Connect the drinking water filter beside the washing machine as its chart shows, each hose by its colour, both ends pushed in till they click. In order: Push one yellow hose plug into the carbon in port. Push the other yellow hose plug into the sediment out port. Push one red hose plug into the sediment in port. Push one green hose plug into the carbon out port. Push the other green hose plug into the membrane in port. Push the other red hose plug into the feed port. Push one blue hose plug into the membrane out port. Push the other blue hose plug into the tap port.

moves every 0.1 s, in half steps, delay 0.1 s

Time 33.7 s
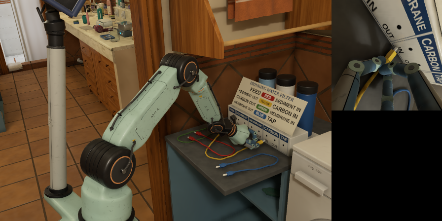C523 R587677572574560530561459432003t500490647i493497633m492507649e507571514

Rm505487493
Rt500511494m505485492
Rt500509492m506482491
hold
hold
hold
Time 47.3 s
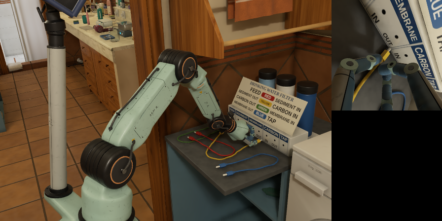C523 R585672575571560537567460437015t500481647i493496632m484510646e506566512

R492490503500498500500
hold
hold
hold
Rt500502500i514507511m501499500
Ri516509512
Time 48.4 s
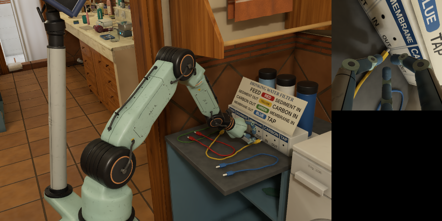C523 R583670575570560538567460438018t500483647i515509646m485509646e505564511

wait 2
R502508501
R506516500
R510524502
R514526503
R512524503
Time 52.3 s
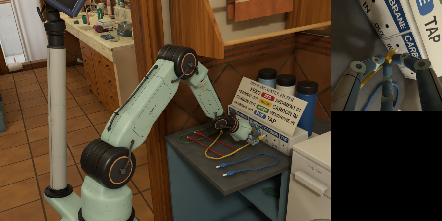C523 R586669568571560537567460437010t500487650i516509646m494505645e506562508

hold
hold
hold
hold
hold
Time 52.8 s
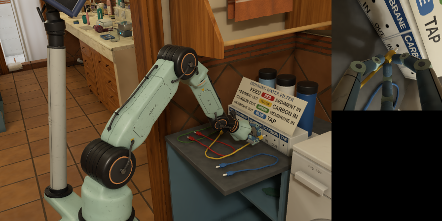C523 R586669568571560537567460437010t500487650i516509646m494505645e506562508

hold
hold
hold
hold
hold
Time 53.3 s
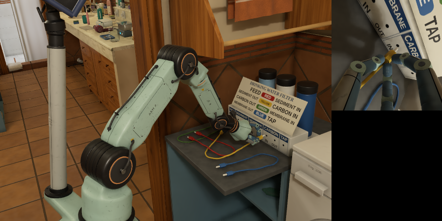C523 R586669568571560537567460437010t500487650i516509646m494505645e506562508

R504502501
R507504505
R509506506
R509504506
R509500504
R509498504499500502500
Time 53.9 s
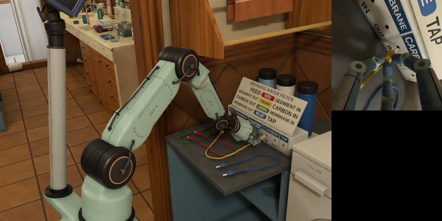C523 R588670569571560537567460437010t500487650i516509646m494505645e507564508

R509494504495500507500
R509492506494498510500
R507492505496498509500
R507494505498498506500m495500502
R509496506m493500503
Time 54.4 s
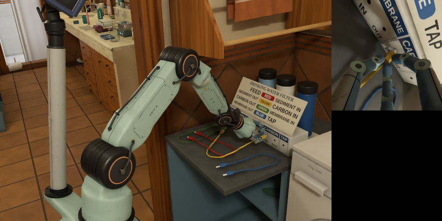C523 R590669570567566535570462439010t500487650i516509646m494505645e507563508

R509498504499500502500m491501504
Rm495501503
Rm499501501
Rm506500498
Rm507499497
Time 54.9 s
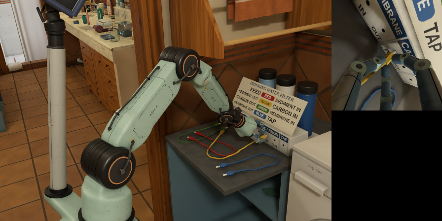C523 R591668571565567535571463440014t500489649i516509646m485506650e508563507

Rm510498495
R504500501m512496493
R505500504m512495492
Rm512495493
Rm512494493
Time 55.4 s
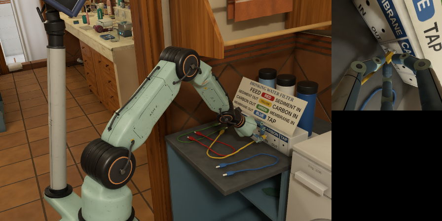C523 R591669571565567535571463440011t500488649i516509646m491506646e508563507

R505498504m512493494
hold
hold
R505500504
hold
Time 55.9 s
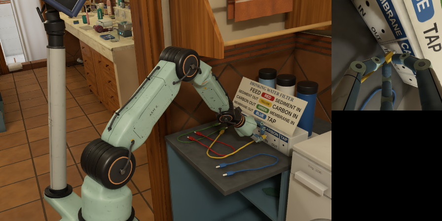C523 R591668571565567535571463440011t500487650i516509646m491505646e508563508

hold
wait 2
R506498502
R506496502
R506496502
hold
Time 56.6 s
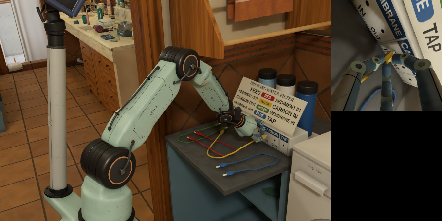C523 R591668571565567535571463440012t500487650i516509646m491504646e508563507

R506498502
hold
hold
hold
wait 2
R506498502
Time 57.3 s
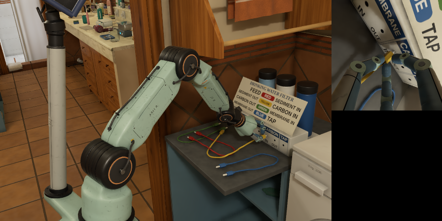C523 R591668571565567535571463440012t500487650i516509646m491504646e508563507

R507498503
hold
R509498504
hold
R506498502
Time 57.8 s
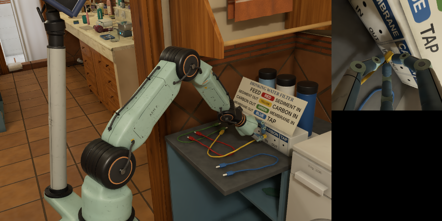C523 R592668571565567535570463440011t500487650i516509646m493504646e508563507

hold
R507500505
hold
hold
Rt500495500m496502500
Rt500492500m493504500
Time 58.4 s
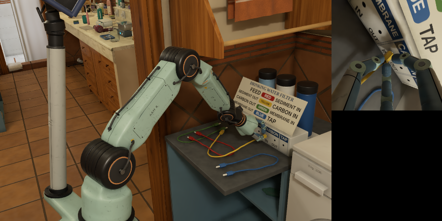C523 R592667571565567535571463440011t500486650i516509646m493504646e508563507

Rt500490499m492505499
Rt500494500m492506500
Rt500503499m499501501
Rt500509498m504498501
Rt500509498
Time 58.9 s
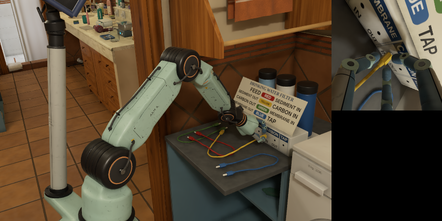C523 R593667572566567535570463440024t500478650i516509646m484509646e508564507

Rt500506498m504498500
Rt500505498
Rt500507497m504498500
Rt500508497m505497499
Rm506496499
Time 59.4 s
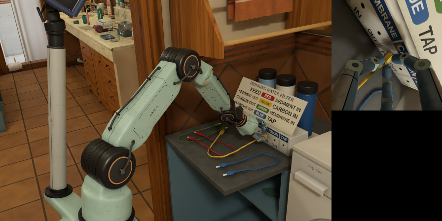C523 R593667572566567535570463440013t500488647i516509646m488507647e508564507

R500500500t500503499m506495497
R496504500t500500501
R490508503t500498501m506494495
R492508503t500496501m498500499
R499506504t500494501m496502500
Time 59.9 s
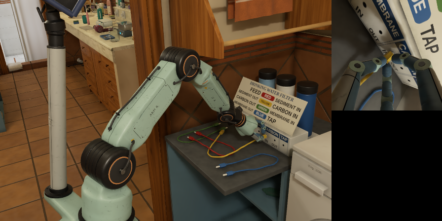C523 R592668571566567535570463439009t500491647i516509646m492505646e508564508

R505506504t500493501m494501501
R507502505t500498500m493501502
R509502506t500502499m494499502
R509502506t500504499m498498502
Rm504497501
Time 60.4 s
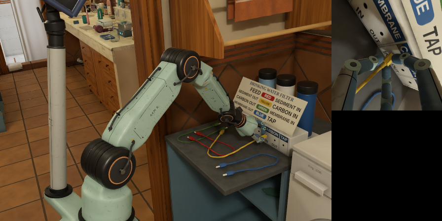C523 R592669572566567535570463440018t500485647i516509646m485507647e508565508

Rt500503500m510497500
R502500501t500504500m513498498
Rt500506499m513498497
Rt500506498
R505500504t500507497
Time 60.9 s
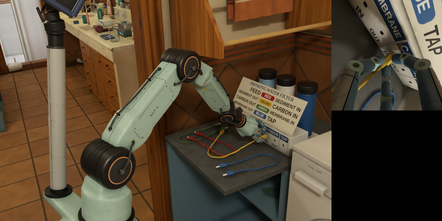C523 R592669572565567535570463440015t500488648i516509646m487506650e508565508

Rt500506496
Rt500509495m513496495
Rt500510494m514495493
Rt500510495
Rt500510496
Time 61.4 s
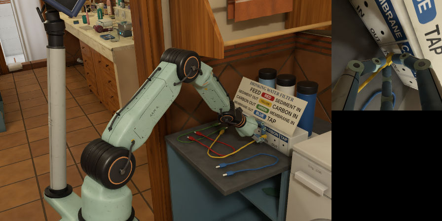C523 R592669572565567535570463440012t500491646i516509646m488507650e508565508

Rt500509497
Rt500507498
R507498505
hold
hold
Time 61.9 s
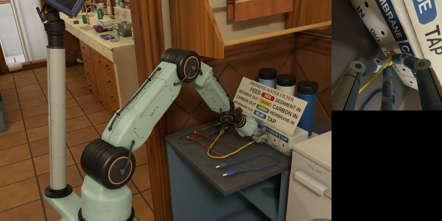C523 R592669572565567535571463440012t500492647i516509646m488509649e508565508

hold
R510498506
R513498510
R517496511
R519496512
R521496512
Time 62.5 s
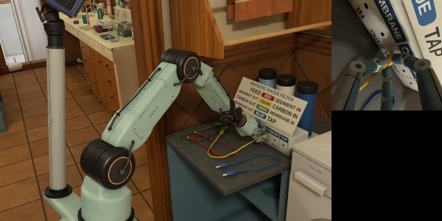C523 R592669573565568535571463440012t500492647i516509646m486508650e509565508

R523498511t500497500
R525498512t500496500
R525500512t500496500
R524500516t500501500
Rt500507498
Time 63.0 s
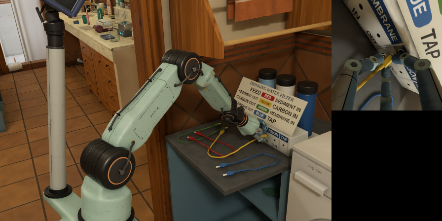C523 R595669573565568534570463440015t500484648i514508645m487508649e509566508

R511502511t500512497i508504504
R508502507
R496502500t500505499i509504504
R485500494t500506497i514505504
R487500495t500507495i516505503
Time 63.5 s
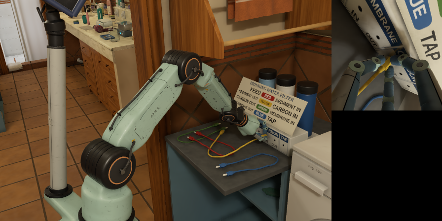C523 R594669574566567535570463439014t500488648i514509647m489513649e509566509

Rt500509494m512491494
Rt500511492i502500500m511491494
R498498499t500512492i495499499m511492494
hold
Rt500500502
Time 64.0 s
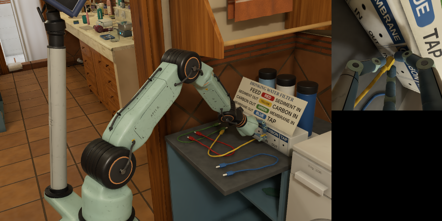C523 R593669573566567535570463439018t500490645i521511647m493516649e509565509

Rt500492501i497499499m498501500
Rt500487499m496502500
Rt500490497m494504501
Rt500495498m495501500
Rt500501501m496496499
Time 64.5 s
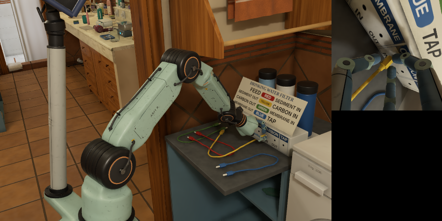C523 R593669573566567535570463440026t500478645i517510646m489518649e509565508

Rt500503502m497493498
Rt500503502m497494499
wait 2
Rm498498499
Rm498497498
Rm497497498
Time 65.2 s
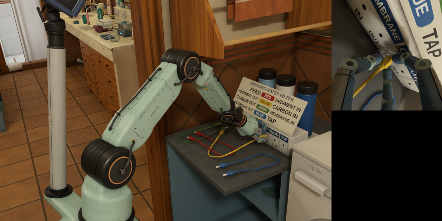C523 R593669573566567535570463440022t500481647i517510646m484511647e509565508

hold
Rm500499500
R501500498m502500501
R501502496503500499500m504501502
R499502491508502497500m504502502
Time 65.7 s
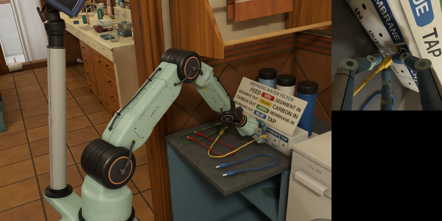C523 R593669573566567535570463439023t500481647i517510646m483509646e509565508

R495504491513504494500m501501500
R494504493520504493500
R493504495523504492500m498499499
R493504495524504492500
R495504496524502492500
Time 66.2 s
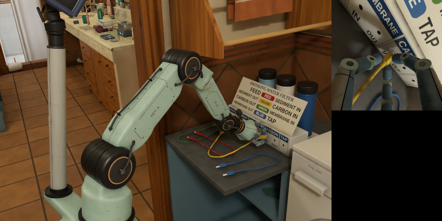C523 R592669571570556543566469432022t500481647i517510646m484510647e509565508

R497504497523502492500
R499502497520504493500
R498502499516502493500
R498502499510502495500
hold
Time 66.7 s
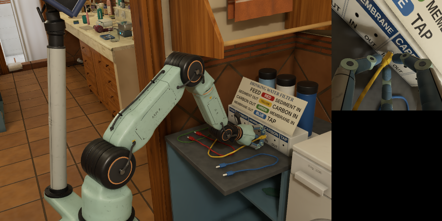C523 R591670571574543551563478426022t500481647i517510646m483509647e511568509

hold
hold
R499502497
R497502497
hold
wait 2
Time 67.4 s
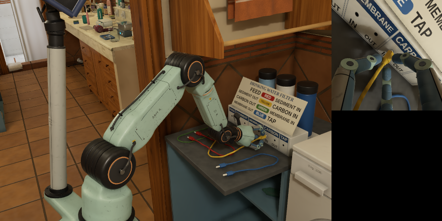C523 R590670570575542551563479425022t500481647i517510646m483509647e511569509

Rt500511500m509495500
hold
Rm508495500
Rt500507499m506496499
Rt500510497m510494496
Rt500512496m513491494
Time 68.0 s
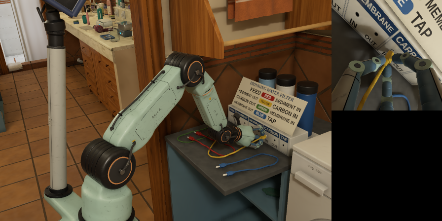C523 R590670570575542551563479425013t500489648i517510646m489507649e511569509

Rt500513494m514489492
Rt500513492m515486490
Rt500513490m515484489
hold
hold
